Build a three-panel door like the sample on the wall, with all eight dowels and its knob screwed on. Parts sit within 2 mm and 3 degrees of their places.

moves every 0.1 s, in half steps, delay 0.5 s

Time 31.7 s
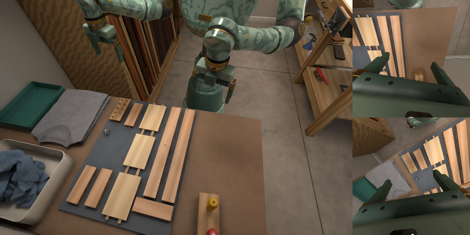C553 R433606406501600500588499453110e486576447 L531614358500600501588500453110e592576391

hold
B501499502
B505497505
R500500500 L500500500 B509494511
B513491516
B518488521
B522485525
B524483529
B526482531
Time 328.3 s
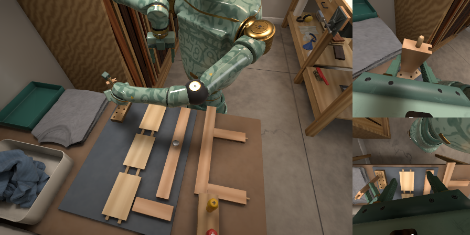C553 R485624422500600500600500501078e431563471 L423654408457558569585500553050e518613361

L502510501
L502510501
L502508501
L500512500
L500514500
L500516500
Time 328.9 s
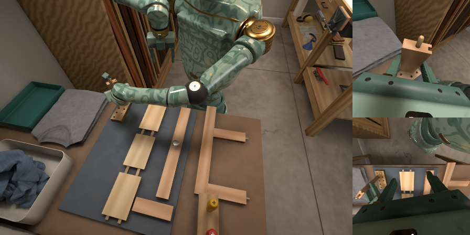C553 R485624422500600500600500501078e431563471 L423655408457558569585500553050e518613362

L500520500
L500522500
L501524498
L500500500500500500500
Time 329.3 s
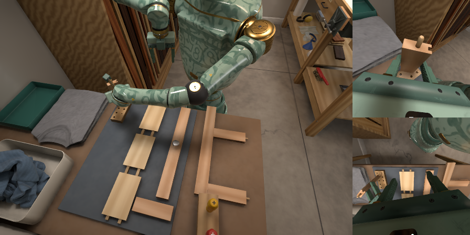C553 R485624423500600500600500501078e431563471 L423657408456558569585500553050e518614363

L500496500498500499500
hold
hold
hold
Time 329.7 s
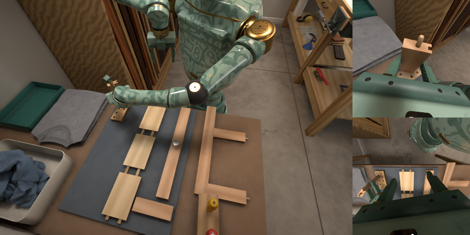C553 R485624423500600500600500501078e431563471 L423658408456557570585500553049e518616363

hold
L501488498497500500500
L503478500
L503470500498500499500
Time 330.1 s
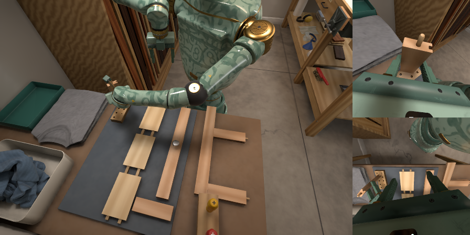C553 R485624422500600500600500501078e431563471 L423658408457557570585500553050e518615363

L503468500498500499500
L502458501
L502448501
L502446501
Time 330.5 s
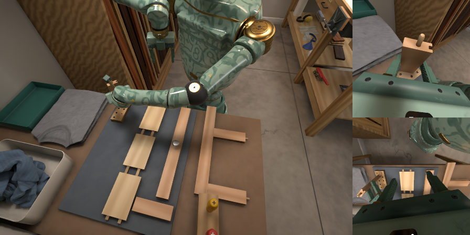C553 R485624422500600500600500501078e431563471 L423656408456558569585500553050e518614362

L502450501
L500468503
hold
L500498500
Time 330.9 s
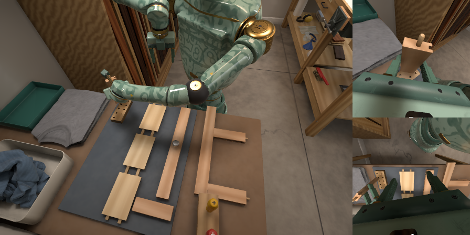C553 R485624422500600500600500501078e431563471 L423649408457559568584500553050e518609359

hold
hold
hold
B499499503
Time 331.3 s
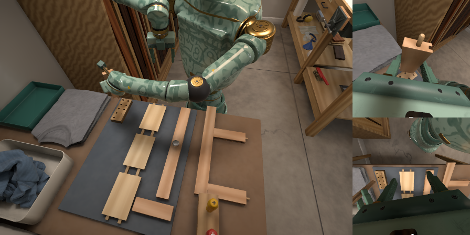C553 R485624422500600500600500501078e431563471 L423641408457559568585500553050e518605358

B498498512
B496495525
B494493539
B492490551
B490488560
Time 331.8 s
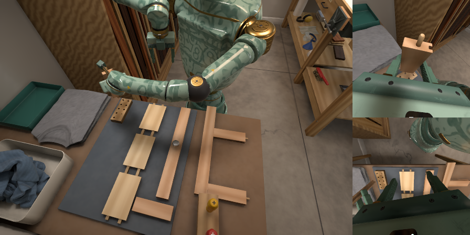C553 R485624422500600500600500501078e431563470 L423641408457559568585500553050e519605358

B488486568
B488485574
B488485578
B488485577
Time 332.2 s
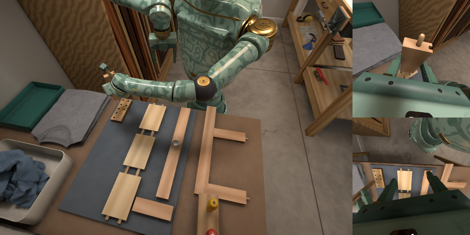C553 R489624420500600500600500509078e431563461 L428641400451559564580500560050e530605359

B487485575
B488486571
B490488563
B491489554
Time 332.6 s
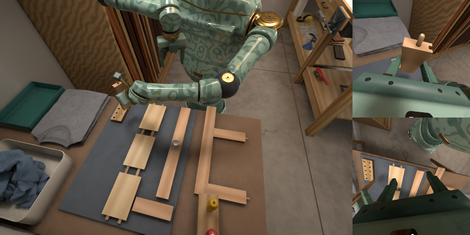C553 R497624416500600500596500527078e433563449 L441641386441559555568500573050e546605363

B493492542
B495495529
B497497516
hold
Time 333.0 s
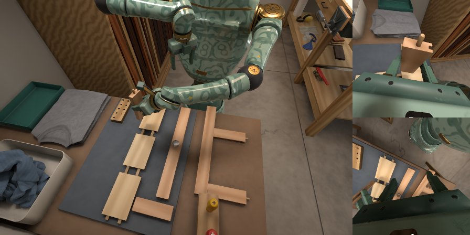C553 R510624414500600500587500549078e440563428 L463641371429559539548500588050e572605375

hold
hold
hold
L502494501
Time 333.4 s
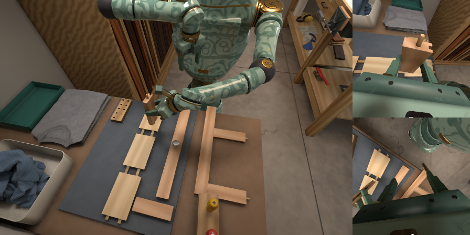C553 R516624413500600500581500558078e444563421 L474641366425559531538500592050e580605380

L511476503495506505500
L526460506489512513500
L562464510476524527500
L594480514462534538500
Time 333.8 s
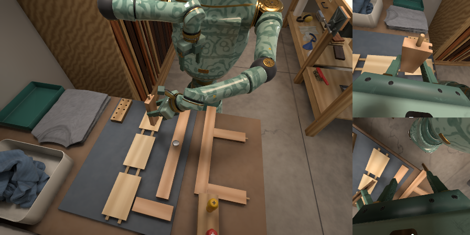C553 R516624413500600500581500559078e444563421 L474641365425559531538500593050e580605381

L617502517451536545500
L624518517446532542500
L624532519443526536500
L624538519440524531500
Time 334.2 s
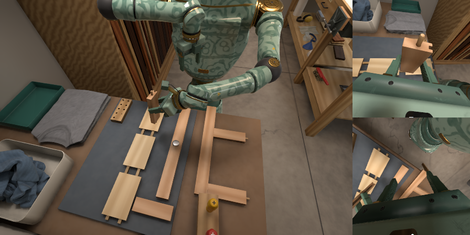C553 R515624413500600500581500559078e444563421 L480635366423555532545513588050e589606379

L624542519436522526500
L624544519433520522500
L624548519432520517500
R502498500500498500500 L622548520431522511500
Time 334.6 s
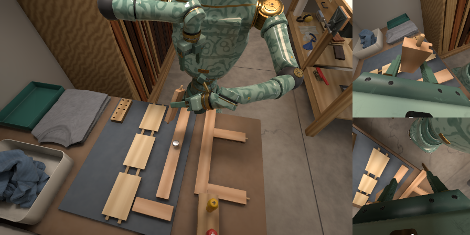C553 R516624413500600500581500559078e444563421 L505637370415543531552557563050e616620384

R508494492502490500500 L623550522429526505500
R519494483502478500460 L623550522428528501500
R536522471502464500460 L623552524427532497500
R550558461501454498460 L623554524426536493500
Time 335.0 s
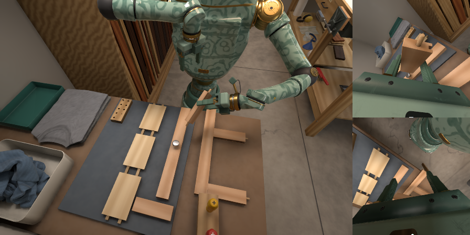C553 R516624413500600500581500559078e444563421 L531646373412542523546586521050e640628399

R555588464501450498462 L621556522427540489500
R554604468500452498500 L617556523431544486500
R550612478498454500500e550610469 L613556524432552484500
R546618485496458499500e547614482 L609558525432558482500
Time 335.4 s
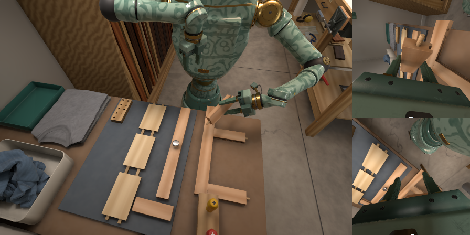C553 R520625410500600501571499570038e448566418 L556656378415550515543584466050e658624416

R537620491496464499500e538610495 L600564523434564481500
R528616497496470499500e530600505 L589566520439568480500
R518594500496482499500e518580508 L563562514452560481500e503492503
R510568500 L539550509464548486500
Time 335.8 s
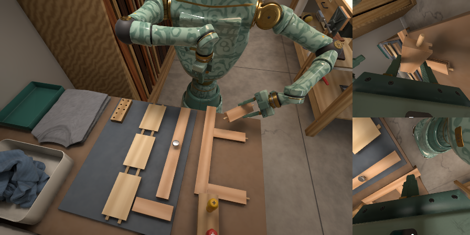C553 R531646403500600503543497590000e459586409 L581668382424564512529550418050e669613427

R502538500 L517530504480528493500
L507510502
hold
hold
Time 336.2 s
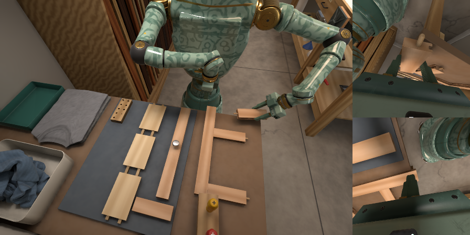C553 R537669401500600501523499597000e466607409 L598681386439578513490508401050e672607430

hold
hold
hold
R492516502 L479498505500498498500
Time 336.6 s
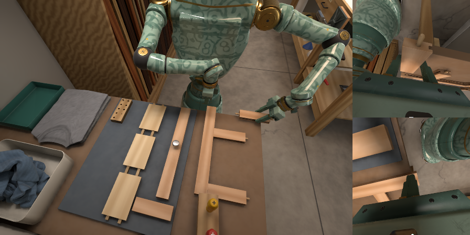C553 R538674401500600500523500597000e466610410 L601685387443581513478500403050e672608430

R486532503 L457498508499496494500
R486542503500498500500 L437498513
R494544501 L430498515
R500544502 L432500517
R500538502 L442502514
R498522500 L451504512
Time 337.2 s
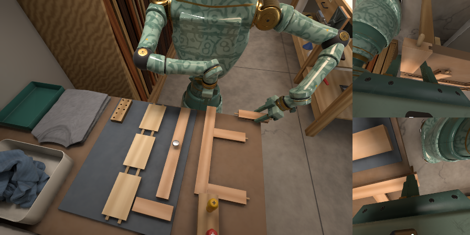C553 R536677402500600500523500597000e465613411 L597685388444582512479500402050e671610430

R500508500 L463504509
L479502505
hold
hold
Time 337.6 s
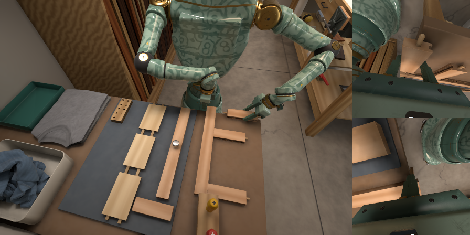C553 R536686402500600500522500598000e465619413 L583686390445583512479500402050e667620428

hold
hold
hold
L502500501
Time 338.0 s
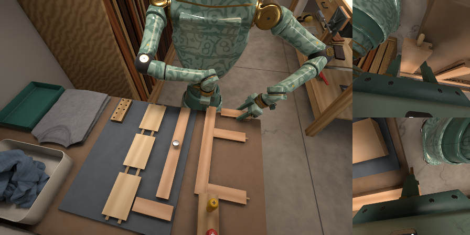C553 R536687402500600500522500598000e465619413 L578686391445582512479500402050e665624427

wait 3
L498500500
R502500500 L494500501
R504500499 L490500502
R504500501 L489500505
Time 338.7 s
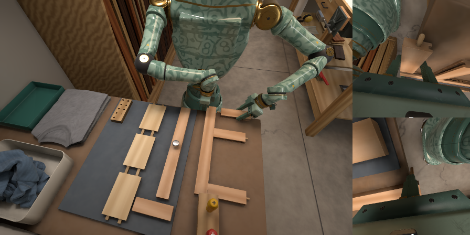C553 R536687402500600500522500598000e465619413 L578686392444582512479500402050e665624427

R504498501 L491500504
R504498501 L491500504
R504498499 L488498503
R506500499 L488498503
L486498503
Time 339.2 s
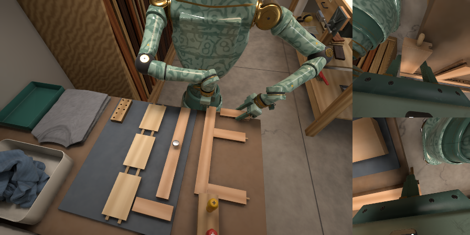C553 R536687401500600500522500598000e466619413 L576686392445582512479500402050e664625427

R510500498 L484498504
L483498504
R500500500500500500500 L500498500500500500500
R500500500500500498500 L502498501500500502500
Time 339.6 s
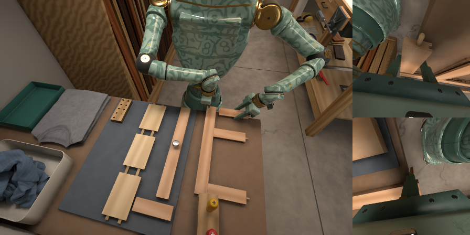C553 R537687401499600500522500598000e467619413 L575686392445583511479500402050e663626426

hold
hold
hold
hold
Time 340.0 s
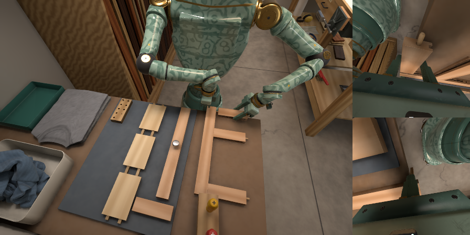C553 R537687401499600501522500598000e467619413 L574686392446584511479500402050e663627426

L500498502500500502522
hold
L500500500500498502500
L500500500
L502496500
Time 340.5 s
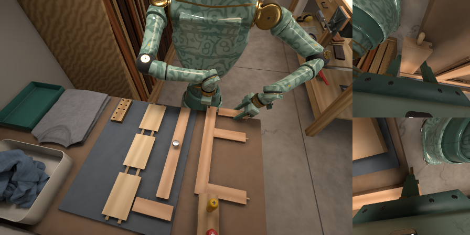C553 R537687401500600500522500598000e467619413 L574687392446583512479500402050e663627426

L518482498
L537468493
L553464489
L563462487500502498500
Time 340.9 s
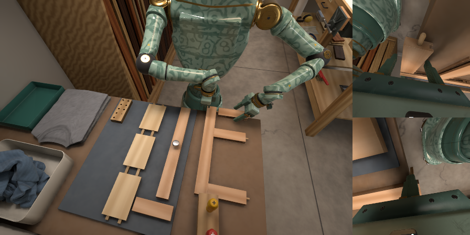C553 R537687401500600500522500598000e467619413 L574687392445583511480500402072e663627426

L570450485501504485500
L572436483502506473460
L562436485501504461460
L549450488497502455460
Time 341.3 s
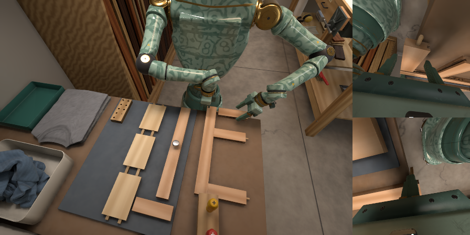C553 R537687401500600500522500598000e467619413 L580682391445583511480500402072e668618427

L535488491491500453466
L522530497487500454500
L508570500484498461500
L496592501484498469500
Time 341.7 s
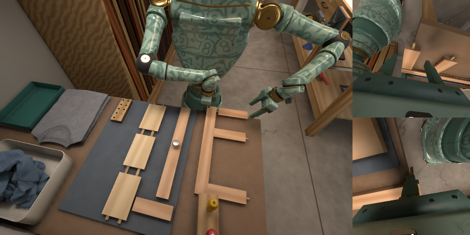C553 R537687401500600500522500598000e467619413 L594671388456589513478503403049e672605426

L489588505489498480500
L485564506
L489534505
hold
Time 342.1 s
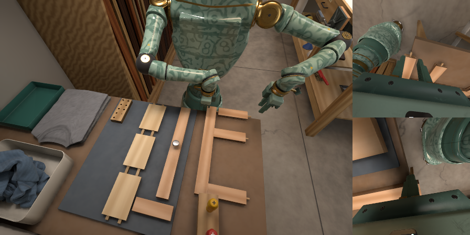C553 R537687401500600500522500598000e467619413 L601671387487599507478504402025e668612422

hold
hold
L500500500
hold
